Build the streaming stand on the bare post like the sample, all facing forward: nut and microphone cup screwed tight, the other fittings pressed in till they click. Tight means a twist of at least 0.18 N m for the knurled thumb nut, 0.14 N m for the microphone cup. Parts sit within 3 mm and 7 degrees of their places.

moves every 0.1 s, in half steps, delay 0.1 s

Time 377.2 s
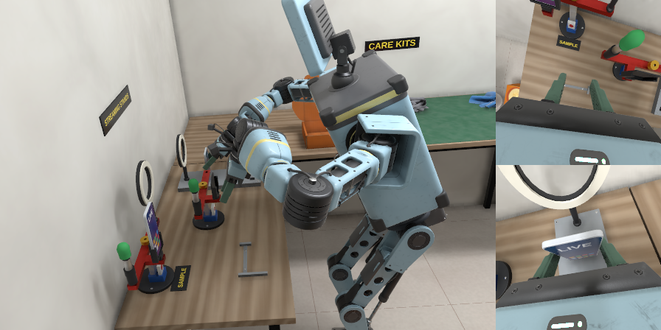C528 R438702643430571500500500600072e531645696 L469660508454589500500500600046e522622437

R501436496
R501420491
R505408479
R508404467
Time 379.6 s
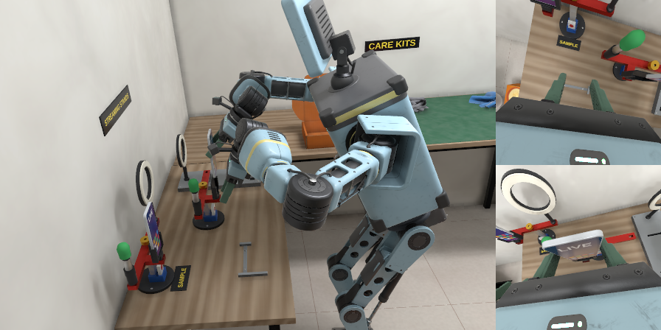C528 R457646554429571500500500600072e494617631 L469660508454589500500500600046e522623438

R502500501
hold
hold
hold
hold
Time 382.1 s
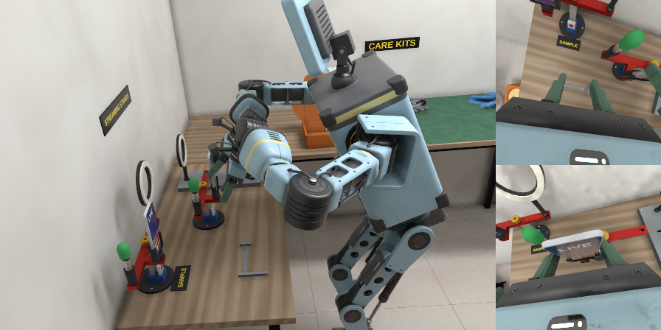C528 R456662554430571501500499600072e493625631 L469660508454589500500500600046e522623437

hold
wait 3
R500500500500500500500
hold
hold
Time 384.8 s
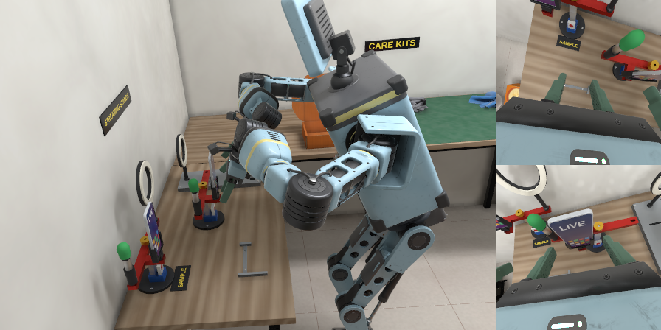C528 R469657555429570501500499600090e494616630 L469660508454589500500500600046e522623437

R510522587498500499462e512500586
R487536596e514520600
R476540595
R469540591
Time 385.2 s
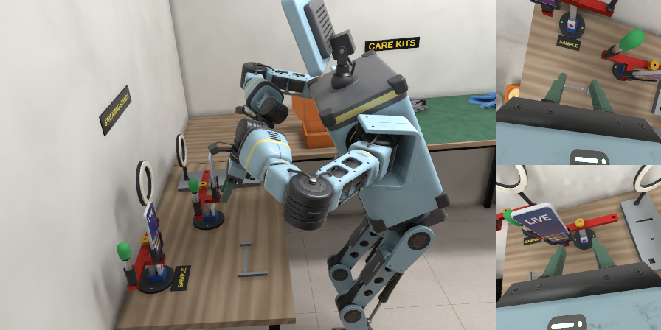C528 R472662574429571500500500600048e498615653 L469660508454589500500500600046e522623437

R466542588
R462544588
R460544587502502501500
R459546584
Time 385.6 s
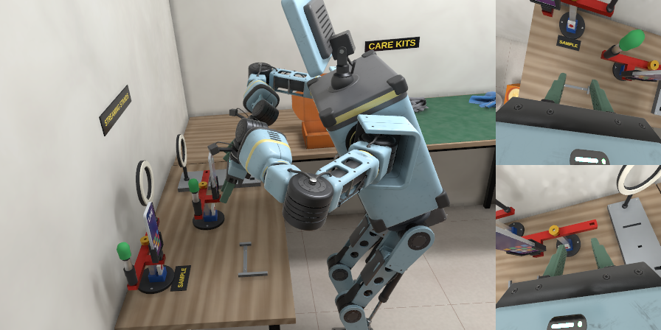C528 R465670591429571500500500600048e504620668 L469660508454589500500500600046e522623437

R458546583
R455546583
R453546582
R453546579
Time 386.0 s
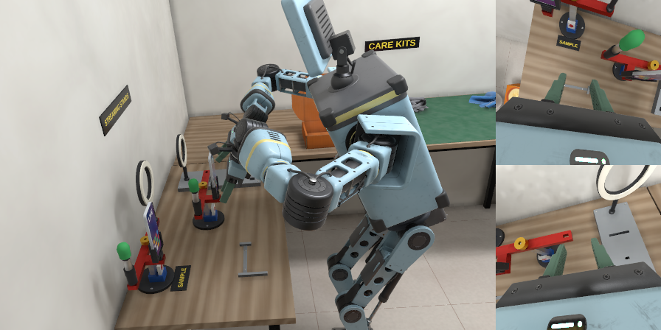C528 R455681612429571501501499600048e516628685 L469660508454589500500500600046e522623437

R451546578e535514534
R448548576
R445550574
R441552568
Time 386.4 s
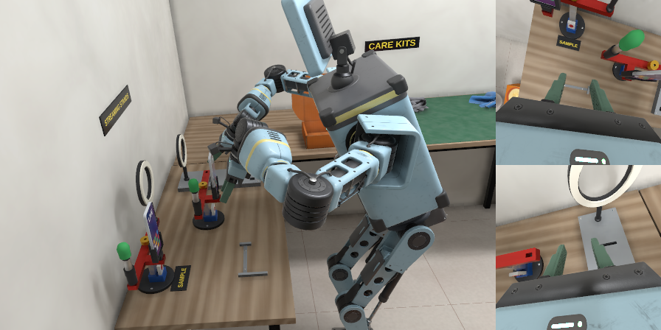C528 R444692628429571501501499600048e522632691 L469660508454589500500500600046e522623437

R438550562
R435552552
R434550540
R444538522
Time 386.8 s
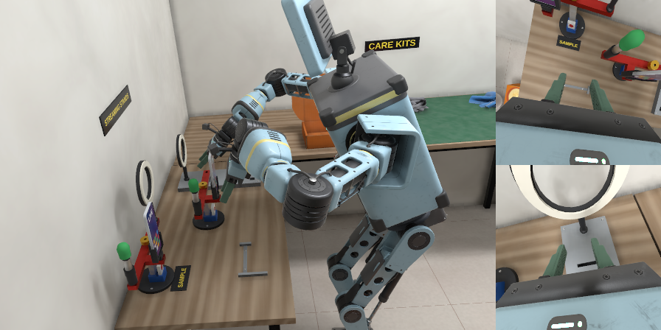C528 R430703641429571501501499600048e520636689 L469660508454589500500500600046e522623437

R458526508
R477512501
hold
hold
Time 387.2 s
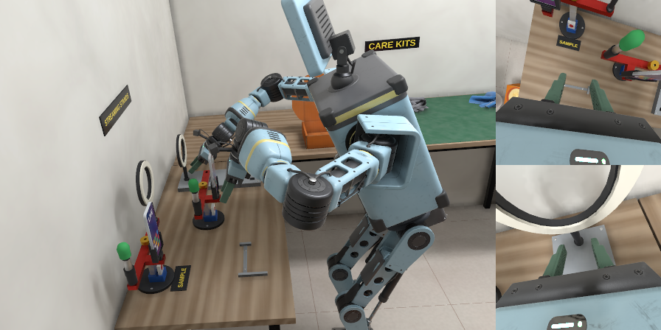C528 R422708643429571501501499600048e517638686 L469660508454589500500500600046e522623437

hold
hold
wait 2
R480514498
R461526497498498499479e473508469
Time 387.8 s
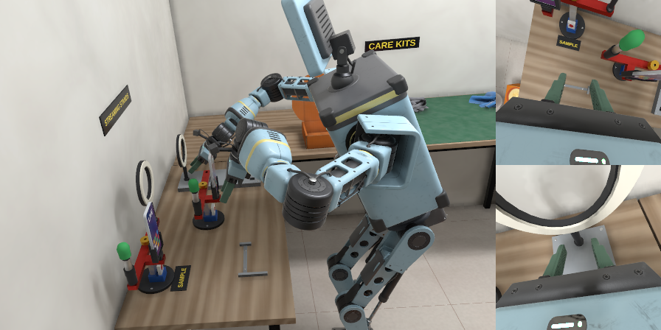C528 R420709643429570501501500600048e516639685 L469660508454589500500500600046e522623437

R458528498e471508468
R466520501e478508472
R483512500
hold
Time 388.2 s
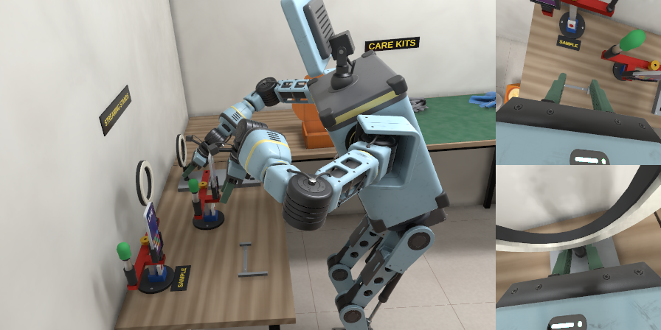C528 R413713643429571500500500600027e512640679 L469660508454589500500500600046e522622437

hold
R500500500500500500473
hold
hold
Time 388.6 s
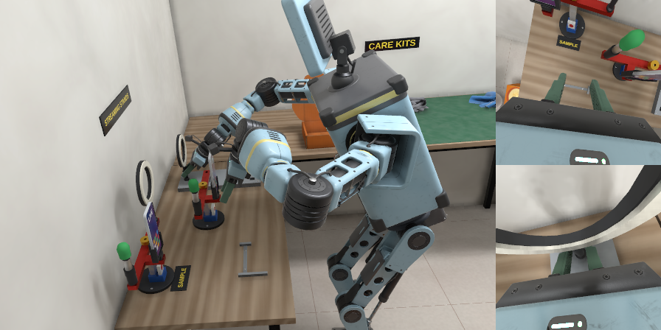C528 R413714643429571500500500600016e512640679 L469660508454589500500500600046e522623437

R500500500
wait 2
R500482500
R501464498
R509448487
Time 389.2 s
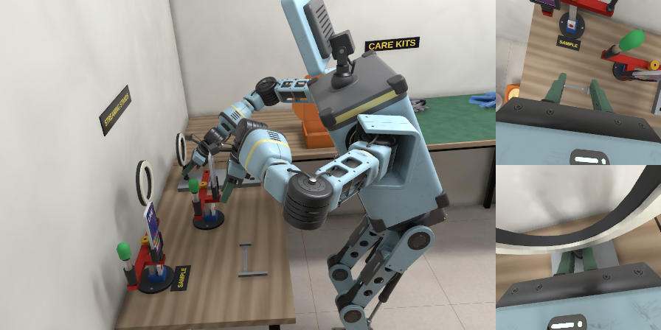C528 R413711643429571500500500600015e512640679 L469660508454589500500500600046e522623437

R519444472
R531438456
R537438443
R543438435
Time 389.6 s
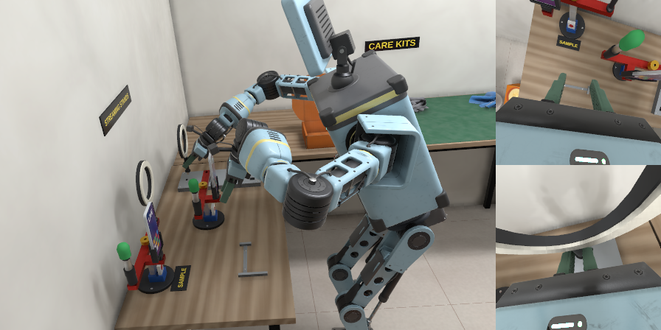C528 R419697634429571500500500600015e513633682 L469660508454589500500500600046e522622437

R544440433
R545442431
R546442430e489464485
R546444430
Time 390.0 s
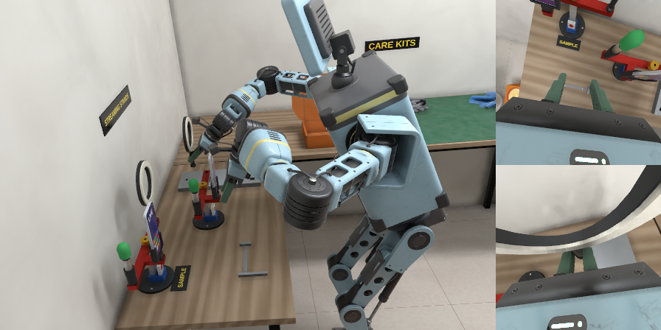C528 R428686621429571500500500600015e513628681 L469660508454589500500500600046e522622437

R545448431
R545450431
R543458435
R533472448
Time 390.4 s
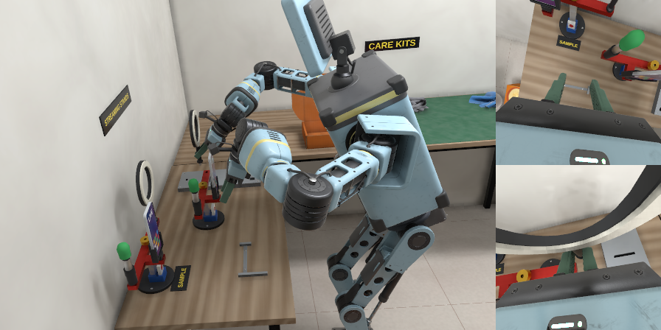C528 R439673605429571500500500600015e508620674 L469660508454589500500500600046e522623438

R524490465
R512498482
hold
hold
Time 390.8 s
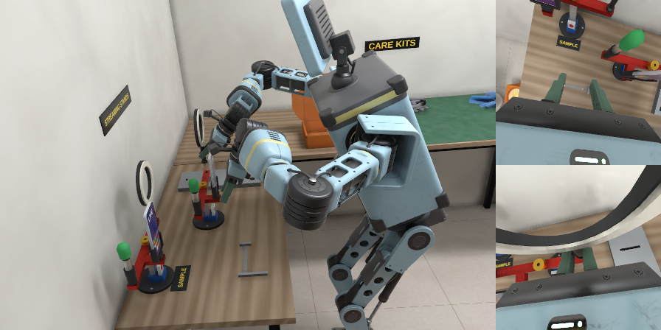C528 R442672600429571500500500600015e506619672 L469660508454589500500500600046e522623438

hold
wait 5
R501514498
R504528498
R503530499
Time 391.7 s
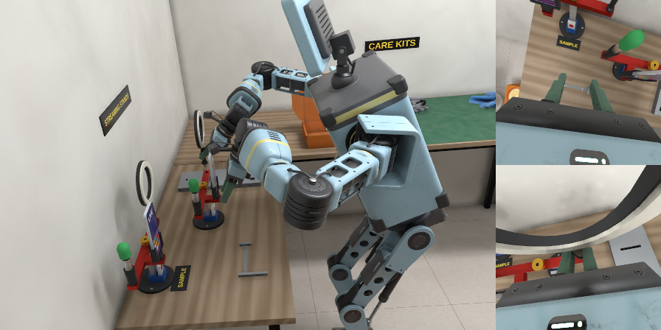C528 R443675600429571500500500600015e506621671 L469660508454589500500500600046e522623437

R501524498
R500522500501500498500
R500520500
R500510500
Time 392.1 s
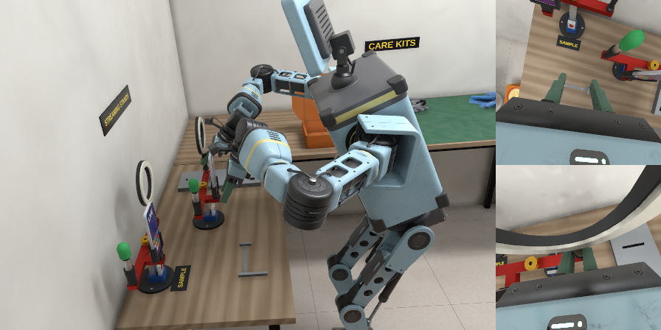C528 R443680600430571500500500600015e506624671 L469660508454589500500500600046e522623437

R500506500
hold
hold
hold
R500504500
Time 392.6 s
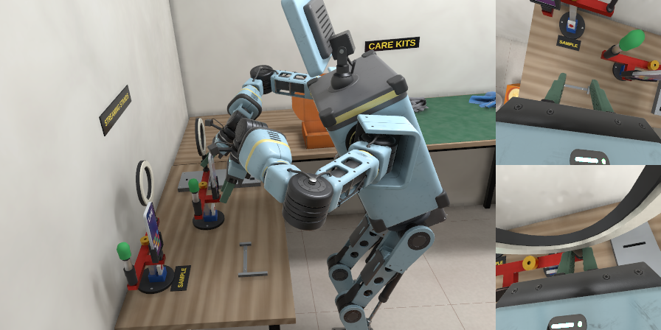C528 R443680599430572500500500600015e505624671 L469660508454589500500500600046e522623437

R500512500
R499514502
R499512502
R499516502
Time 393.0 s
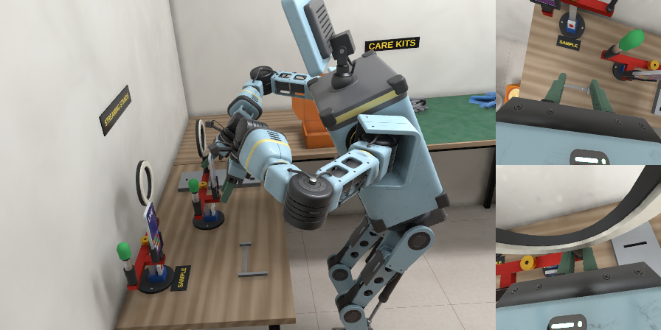C528 R443682599429571500500500600015e505625671 L469660508454589500500500600046e522623437

R499520502
R499524502
R499528502
R499530502
hold
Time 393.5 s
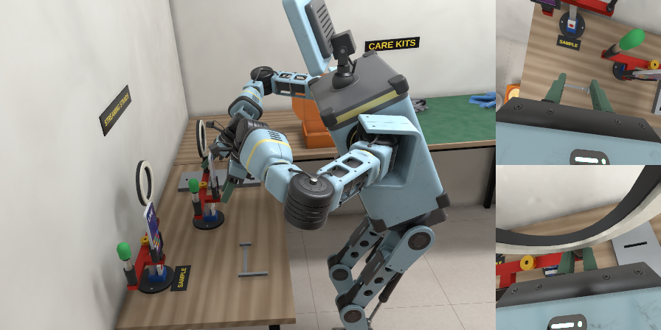C528 R443682599429570500500500600015e505626671 L469660508454589500500500600046e522623437

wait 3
R499520502
R499512502
R499504502
R499498502e499488497
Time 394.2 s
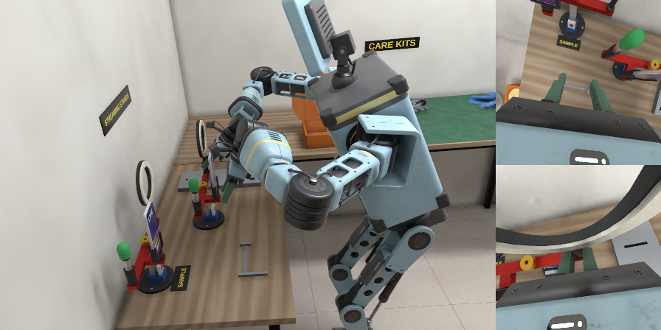C528 R443682599429570500500500600015e505626671 L469660508454589500500500600046e522623437

R499496502
hold
hold
hold
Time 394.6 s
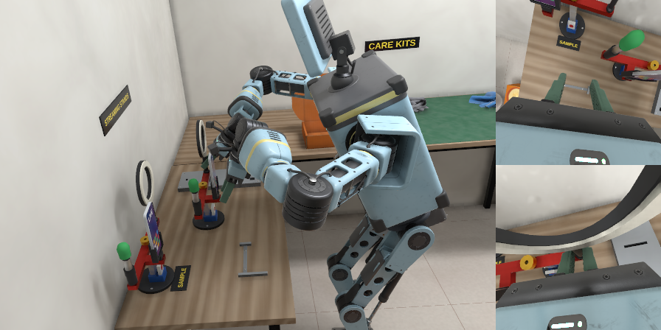C528 R443682599429571500500500600015e505625671 L469660508454589500500500600046e522623437

hold
hold
hold
R499498502
R497500501501500498521
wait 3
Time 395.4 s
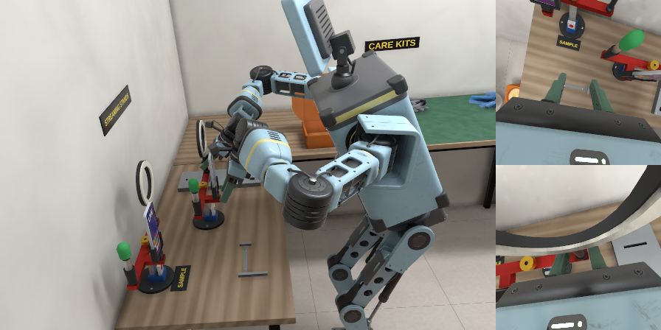C528 R443682600430571501500499600036e505624670 L469660508454589500500500600046e522623437

R504500501
R520492502
R539484500
R555478501498500492500
